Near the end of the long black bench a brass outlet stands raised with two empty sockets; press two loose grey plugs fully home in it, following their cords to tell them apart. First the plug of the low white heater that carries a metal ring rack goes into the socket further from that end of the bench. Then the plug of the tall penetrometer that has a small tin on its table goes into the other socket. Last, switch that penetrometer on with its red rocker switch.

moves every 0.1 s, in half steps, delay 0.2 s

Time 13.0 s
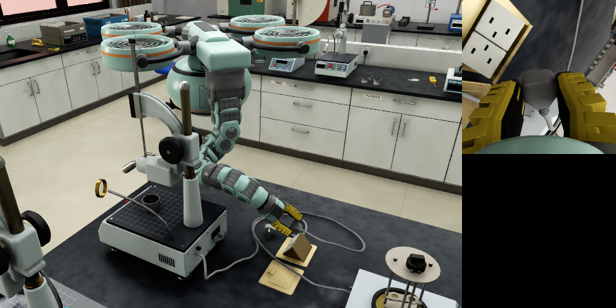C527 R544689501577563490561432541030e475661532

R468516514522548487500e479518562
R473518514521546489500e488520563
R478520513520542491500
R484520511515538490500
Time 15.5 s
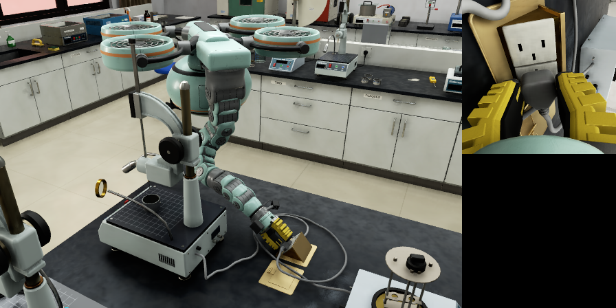C527 R539707503568552448547415477030e475677559

hold
R508508495
hold
hold
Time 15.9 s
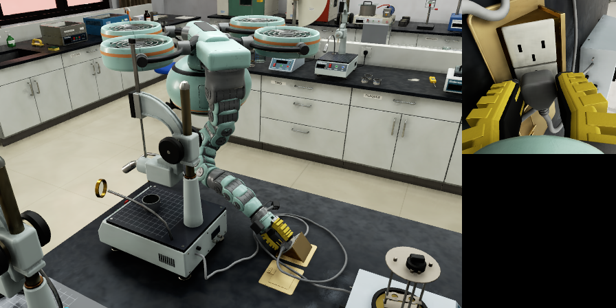C527 R539707502568552448547415477031e475678560

R504506498
R501504498
R500502500
R497502501501500498490
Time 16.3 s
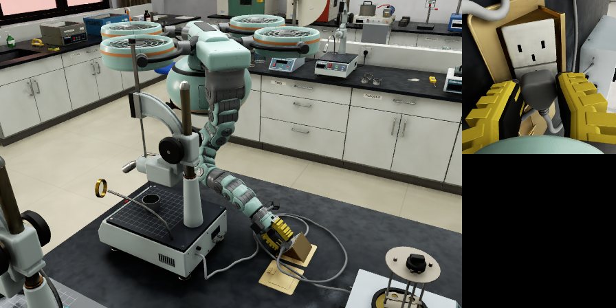C527 R539707502568552448547415477031e475678560

R497502501501500498490
R498502499500500500490
R498502499500500500490
hold
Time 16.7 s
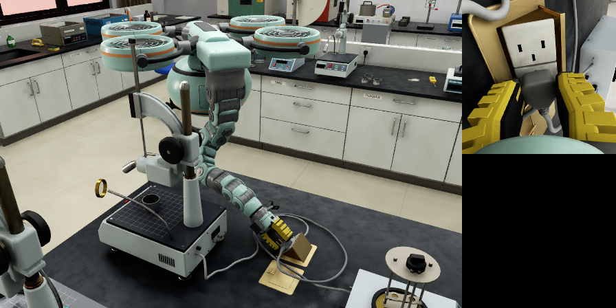C527 R539707503568552448547415477030e474677559

hold
hold
R498500499
hold
hold
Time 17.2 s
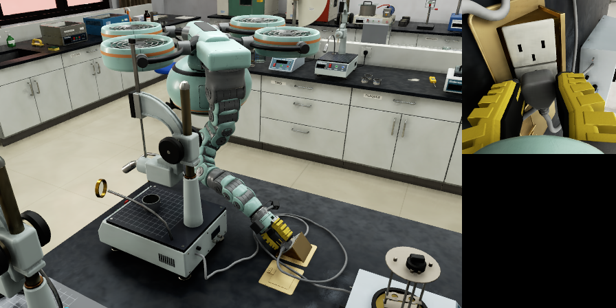C527 R539707503568552448548415477030e474677559

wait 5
R498500499500500500517
hold
hold
hold
hold
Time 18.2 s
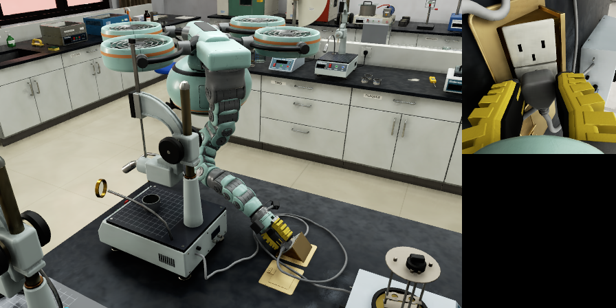C527 R539707502568552448548415477032e475677559

R502500501
R499498502
R488490509
R475480518501500498500
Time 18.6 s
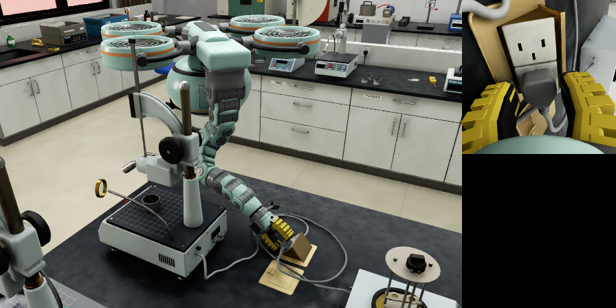C527 R539706502568552448548415477041e475677559

R470470522
R474460519
R482458515
R492464509
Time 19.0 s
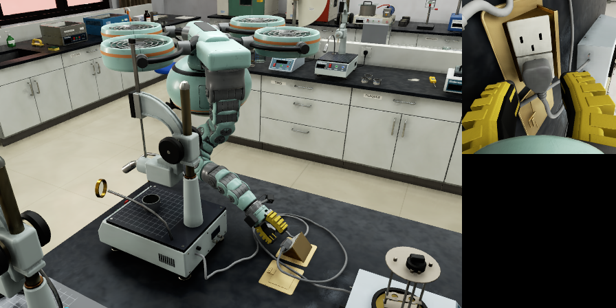C527 R534701506568552448547415476041e470673562

R496480502e500494507
Re502502504
R500500500
hold
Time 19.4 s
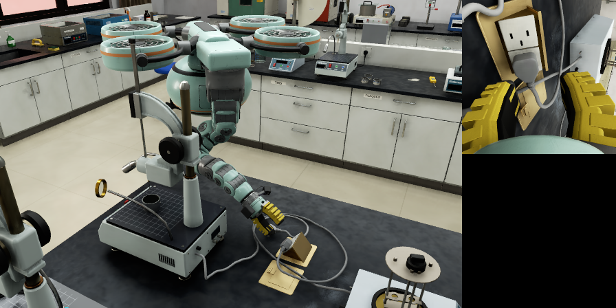C527 R532695508568552448547415476041e467668565

R500498500
R500490500e500490500
R500478500e500476500
R501464498e499464497
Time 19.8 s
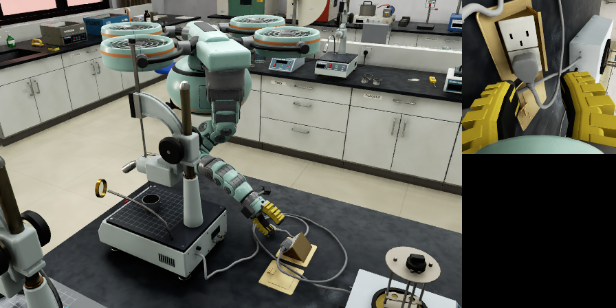C527 R532695508568552448547415477041e467668565

R501454498e500458500
R500448500e502456501
R500452500e500456500
R498458499e500458500
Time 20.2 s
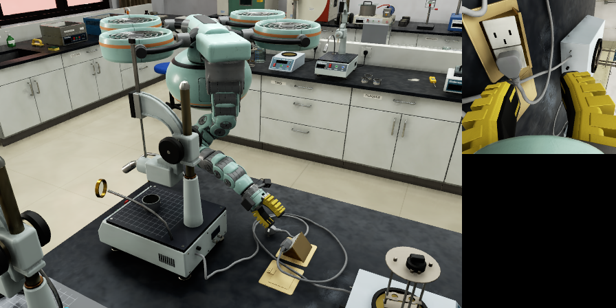C527 R532687508568552448547415477041e467661565

R500458500e500458500
R500456500e500456500
R500458500e500456500
R500456500e500456500
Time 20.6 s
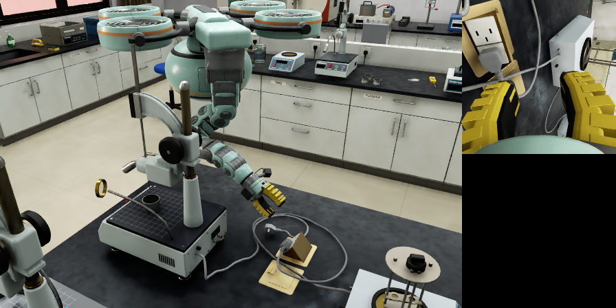C527 R532675508568552448547415477041e467649565

R500458500e500456500
R500464500e498458499
R500474500e498466499
R500488500e500482500
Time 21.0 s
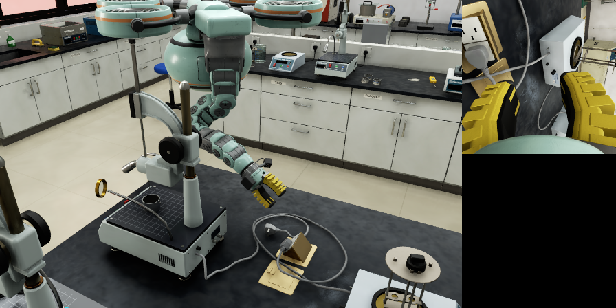C527 R532667508568552448547415477041e467642565

hold
hold
hold
hold
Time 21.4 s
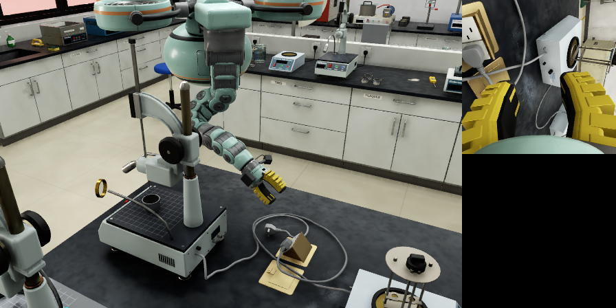C527 R532665508568552448547415477041e467637565

R503506499500492507483e505506491
R508512498500484516500
R512516496499478521500e508502463
R513522498499472525500
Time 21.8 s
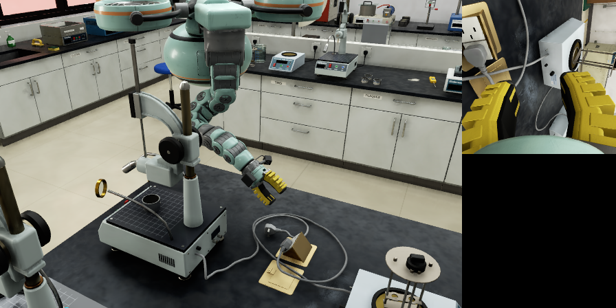C527 R532666508568555451551417479041e468638565

R515528502498466531500
R514530504495464535500
R510530506495464535500
R508532514496462537500e527500463
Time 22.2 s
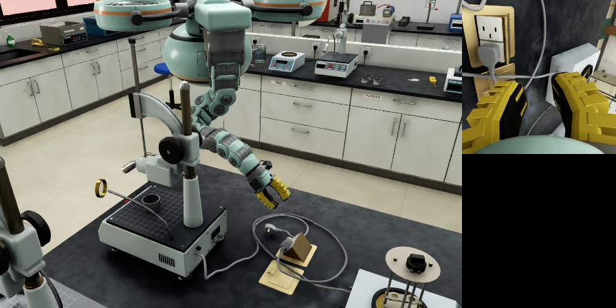C527 R535671508565567465570429494026e469637555

R509530517494462536500e532502466
R509528517494462534500
R505530519493460535500
R504530521493460535500
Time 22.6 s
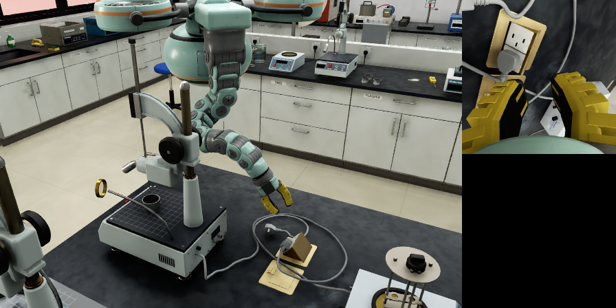C527 R538678511553582479585450519026e474636546

R503526523494462534500
R501524522494462534500
R501524522492460533500e541508490
R500522523492458533500
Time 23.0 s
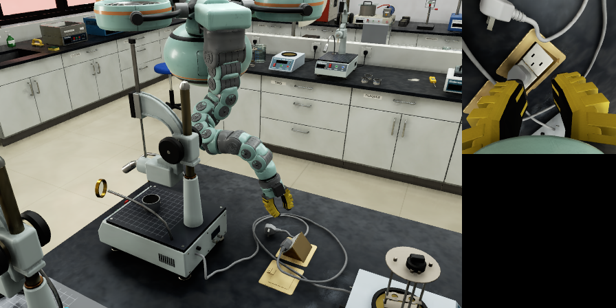C527 R538685515535593487585474546026e481635539

R499522525492460533500
R498520522492460533500
R498520522493460531500
R499520521493460531500
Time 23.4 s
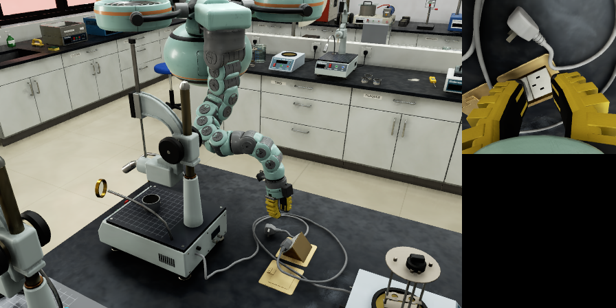C527 R538690520515598489570497571026e489636537

R500518519491460530500
R499516518491460530500
R498514515491464527500
R500512512493468524500
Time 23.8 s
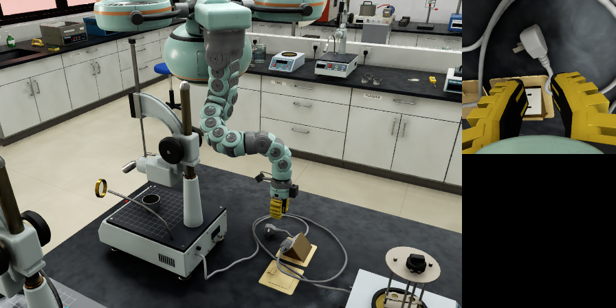C527 R538694525497599485544515589026e498636536

R499510509492474521500
R500508507492476516500
R501506505494480513500
R502504504496486511500
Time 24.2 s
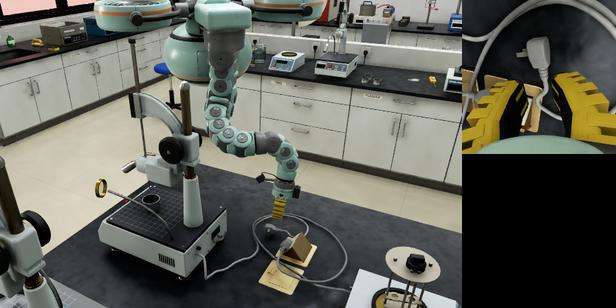C527 R538697528484596477519526595026e506637538

R501502503499492506500
hold
hold
hold
